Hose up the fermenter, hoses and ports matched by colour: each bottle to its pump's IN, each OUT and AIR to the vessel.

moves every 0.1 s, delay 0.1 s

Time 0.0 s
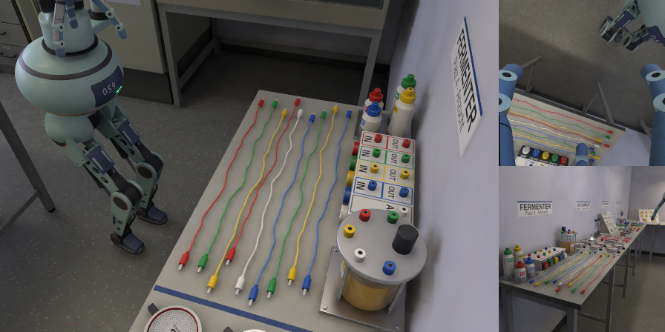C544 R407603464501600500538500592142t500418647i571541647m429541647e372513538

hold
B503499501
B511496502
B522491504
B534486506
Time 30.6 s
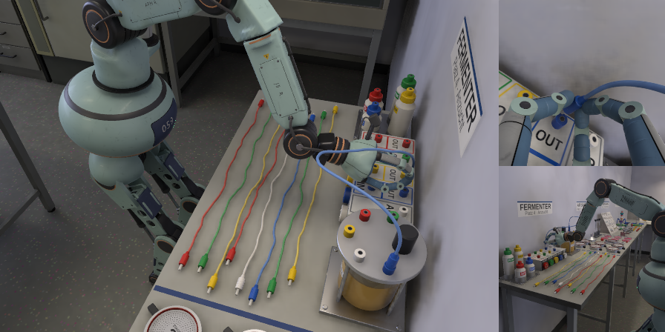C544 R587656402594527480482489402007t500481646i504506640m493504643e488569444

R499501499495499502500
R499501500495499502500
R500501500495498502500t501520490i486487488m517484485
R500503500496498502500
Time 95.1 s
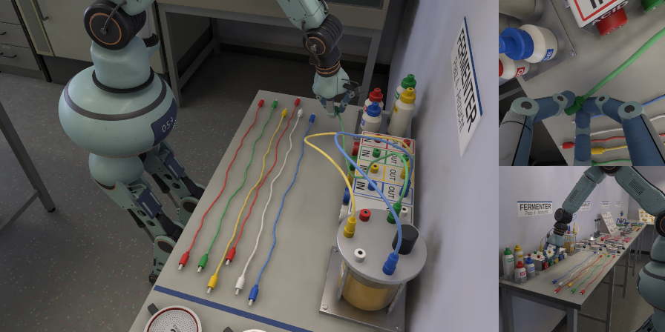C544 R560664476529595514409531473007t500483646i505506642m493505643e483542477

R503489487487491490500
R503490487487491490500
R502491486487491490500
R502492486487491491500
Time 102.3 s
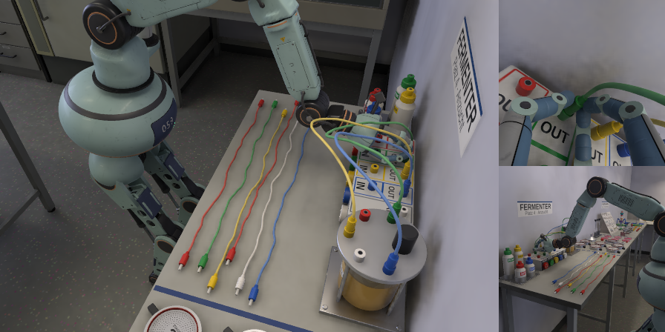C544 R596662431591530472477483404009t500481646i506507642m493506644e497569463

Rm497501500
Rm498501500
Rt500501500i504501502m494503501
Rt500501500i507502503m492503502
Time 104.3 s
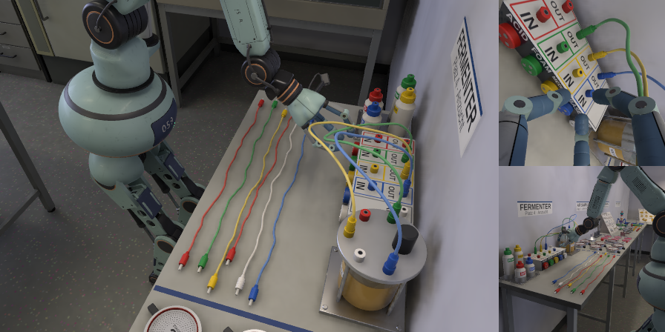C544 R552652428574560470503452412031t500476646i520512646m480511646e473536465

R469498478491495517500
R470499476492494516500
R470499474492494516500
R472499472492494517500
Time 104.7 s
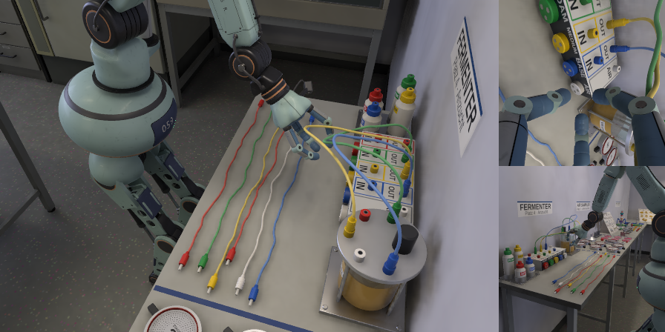C544 R538651419561572467523444421031t500476646i520512646m480511646e465531464

R473499471493493517500
R474500470494493517500
R474501468494493517500
R475501466495493517500
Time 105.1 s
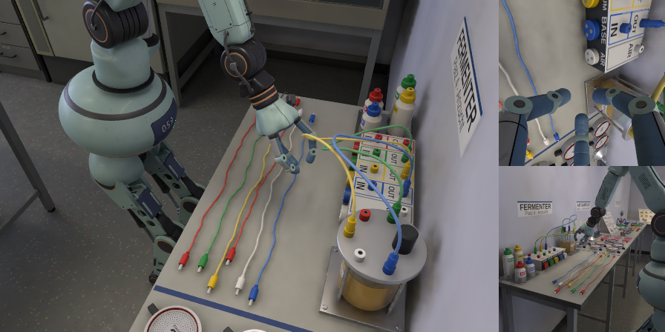C544 R526652407545582464545444430031t500476646i520512646m480511646e460529461

R477501466496492517500
R477501465497492517500
R478501464498491516500
R479503463499490517500
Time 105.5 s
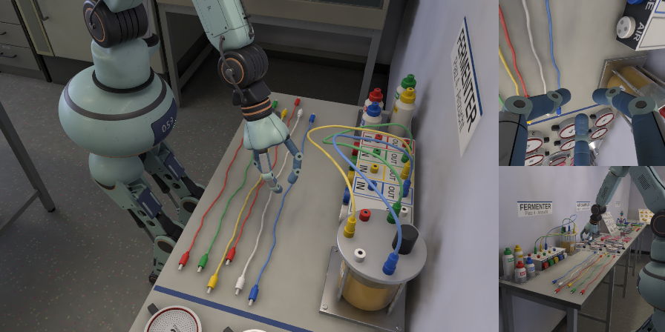C544 R515653393528589463566454440031t500476646i520512646m480511646e459531456

R481505463500490517500
R483506464500490517500
R484508465501490516500
R485510466502489515500
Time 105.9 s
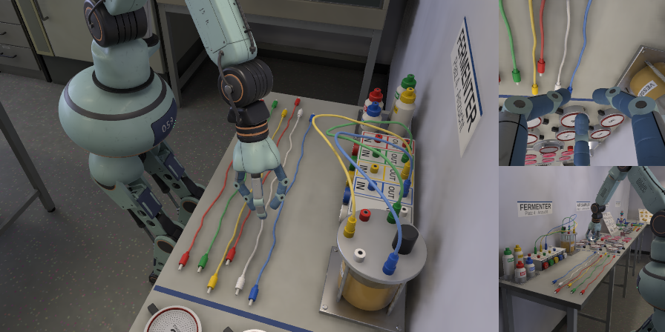C544 R506655377511594467583473452031t500476646i520512646m480511646e461537448

R486513467503489515500
R488515470504489515500
R491519473505488514500
R493522478505489513500
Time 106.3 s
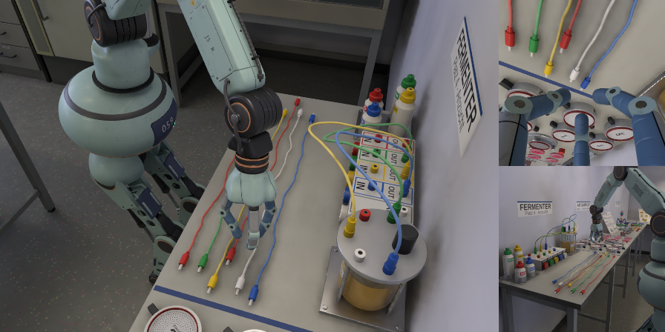C544 R500660363495596472594495466031t500476646i520512646m480511646e464547437

R495523485505490511500
R498521492504492508500
R500519497502496504500
R500516500
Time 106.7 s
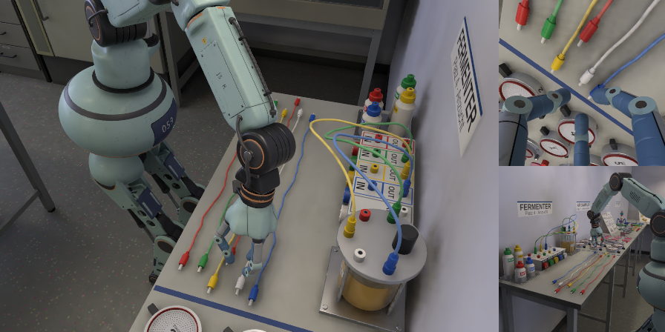C544 R497669356483596478597513481031t500476646i520512646m480511646e468560429

R500509500
R500502500500500500500
hold
hold
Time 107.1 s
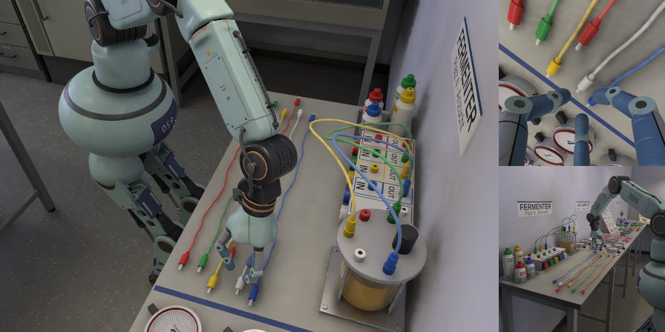C544 R497674356482596479597514482031t500476646i520512646m480511646e469563427

R500506500
R501512501
R502517501500501500500
R502519501500502500500
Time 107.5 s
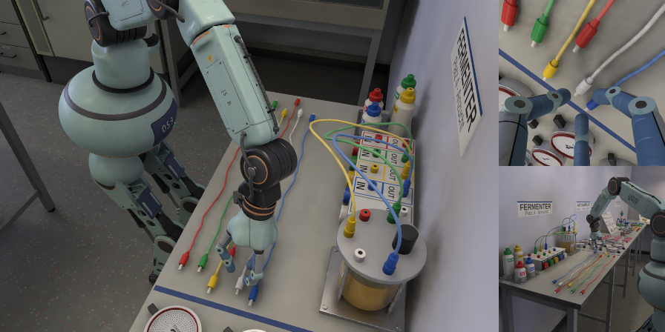C544 R498677356482596479597514482031t500476646i520512646m480511646e469564427

R501517501
R500513501
R500507501
hold
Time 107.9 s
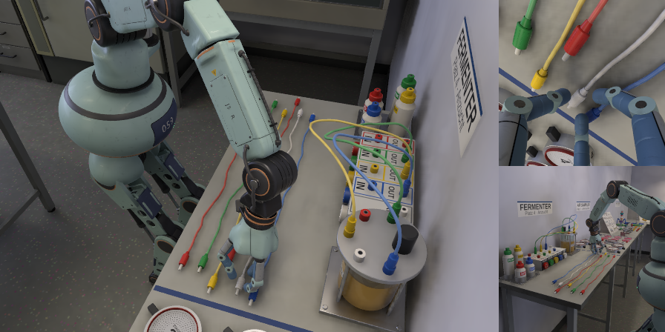C544 R498683357481596479597514480031t500476646i520512646m480511646e471569425

R500500500
hold
R500501500t500504500i497498500m504498500
R500507500
R500514500t500504500
R500515500t500504500i497498500m504498500
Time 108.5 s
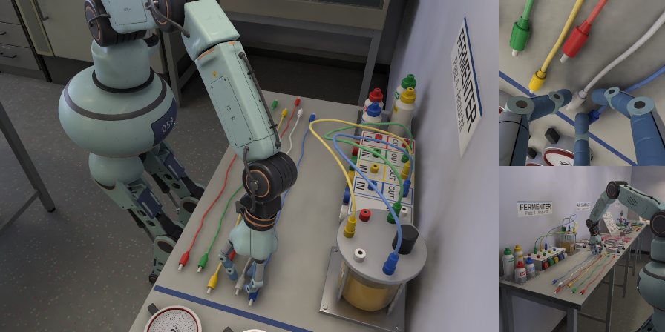C544 R498685357481596479597514480026t500479646i518511646m482510646e471570425

R499515500t500504500m504498500
Rt500499500i507505504
R498513500m504498500
Rt500501500i506504504m501500500
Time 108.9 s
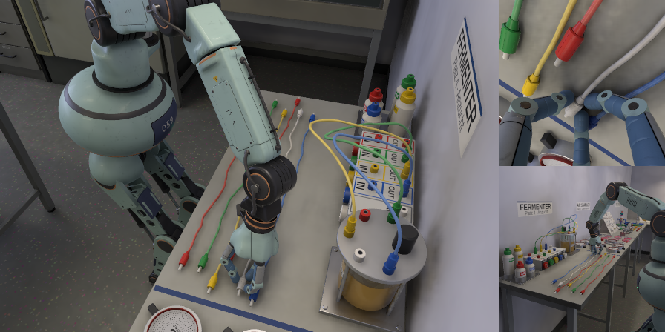C544 R498687357482596478597514480017t500481647i511506642m484508646e472571424

Rt500507498i499500501m507497497
Rt500513495i493497498m514494493
Rt500516493i489494495m518491490
hold
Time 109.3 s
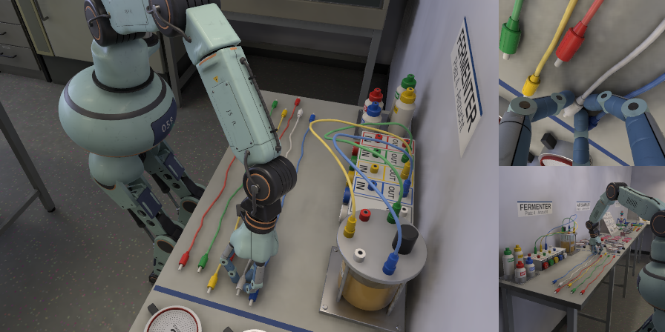C544 R498687357481596478597514480013t500482646i509506642m487507645e472572424

Rt500514494m513492492
hold
hold
R500503499t500521489i484489488m520487485
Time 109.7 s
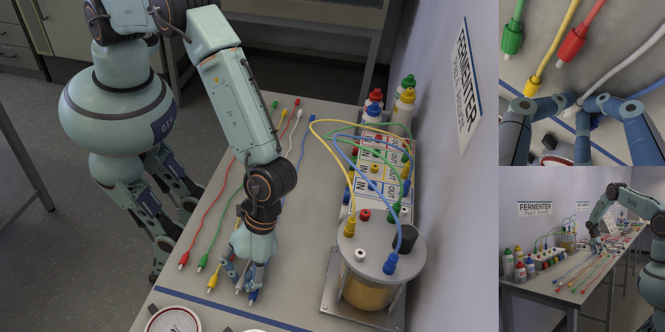C544 R498687357481596478597515480009t500483645i507506641m491507643e472572424

R500493499500500499500t500528484i477485480m527483477
R500478499t500528483i476485479m526482477
R499465500498502498500t500526485i478486482m523483480
R496464499494506495500t500520489i484489489m517486487
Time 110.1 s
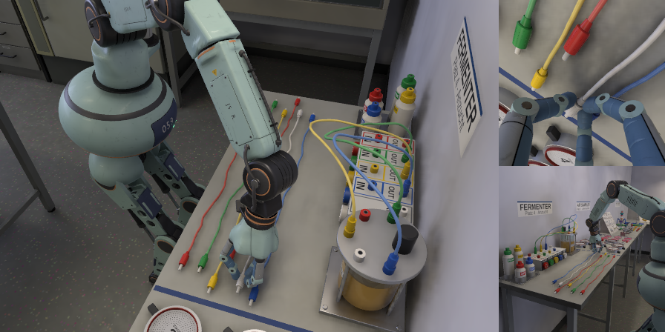C544 R498681357481596478597514480006t500484645i506506641m495507642e471569425

R492467497490509493500i485489489m516486487
R489472495488511491500
R487476495489512490500m517486486
R486478494490512489500
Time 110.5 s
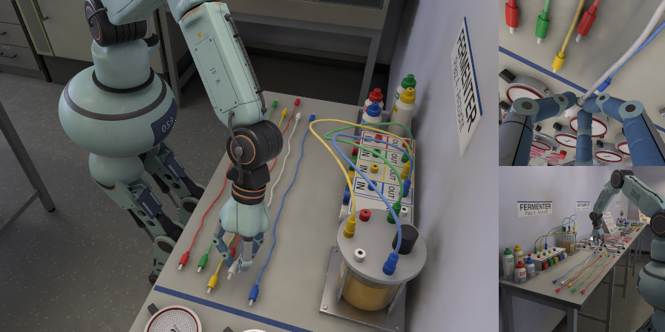C544 R494668355488593466594499465007t500484645i506506642m495507642e466555431

R487480493491512488500
R487482493491511488500
R488483493492511487500
R489484493493511486500
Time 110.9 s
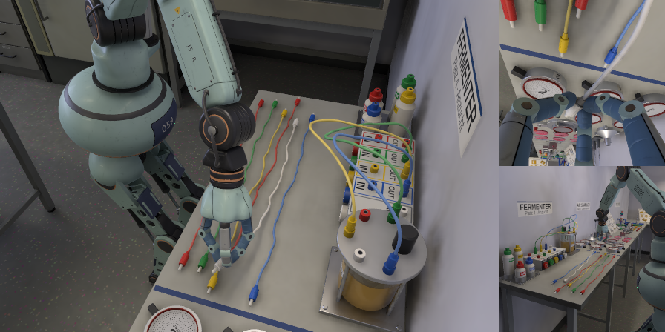C544 R489659352498589455584477451007t500484645i506506642m495507642e460546435

R490484493494510485500
R491484492494510484500
R493485493495509484500
R495487493496509484500
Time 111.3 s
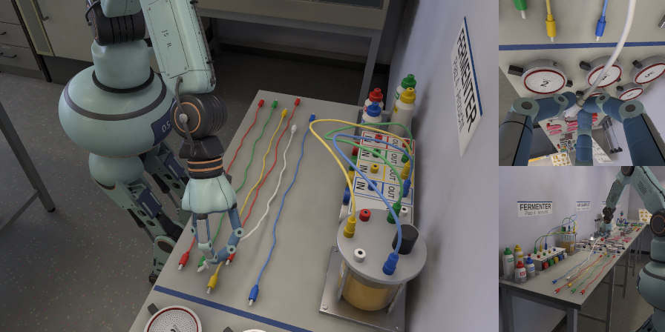C544 R485652348510584446568455442007t500484645i506506642m495507642e454539438

R496486493497509483500
R497487493498508482500
R499487494499507482500
R501488494500506482500
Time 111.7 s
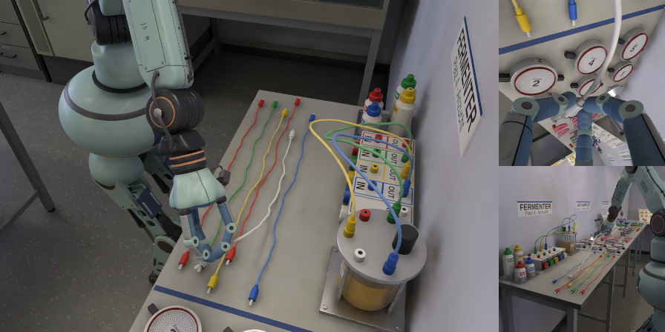C544 R484646345524577441546437437007t500484645i506506642m495507642e449536439

R503488495501505482500
R504489495502505482500
R505489495503504482500
R507489495504503481500
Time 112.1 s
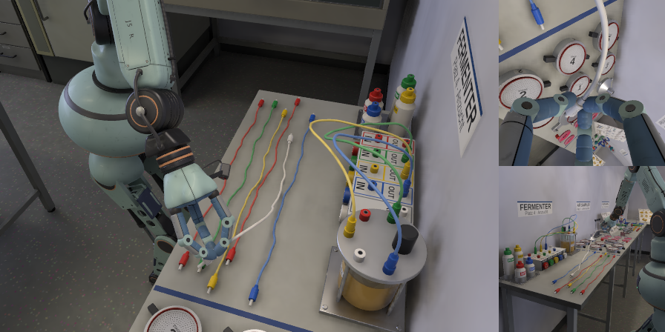C544 R486640343538570439523429433007t500484645i507506642m495507642e445535439

R509489495505502481500
R511489496506502481500
R513490496507501482500
R514490496507499483500
